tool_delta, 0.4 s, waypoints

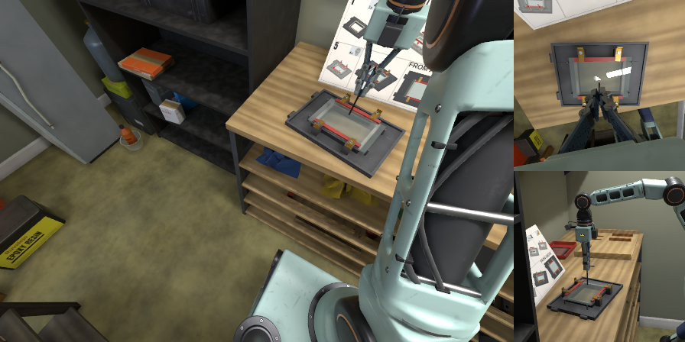R 281 353 481, 0 100 0, 88 0 -48, 4. Base. Head 30 58. Camera 1392, 0 85 53, 100 0 0

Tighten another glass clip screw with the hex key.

R480477500500499406496 B500500500
